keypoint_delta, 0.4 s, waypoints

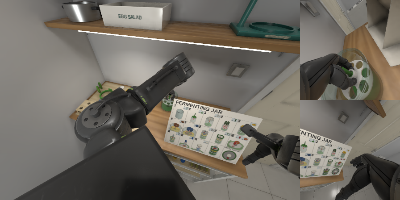R 308 322 84, 0 100 0, 84 0 54, 81, tips 13 -10 103, 18 89 104, 3 90 105, -11 90 102, -24 88 86. L 150 582 531, 0 100 -6, -100 -1 -9, 18, tips 12 -25 104, 20 -55 105, 5 -55 105, -8 -36 47, -19 -35 42. Base. Head 57 48. Camera 1540, 0 74 67, 100 0 0

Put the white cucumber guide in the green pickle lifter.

R500500500500500501500500501 L500523500514501502486501500t502480492i498512496m500508497r500500500l500500500 B500500500
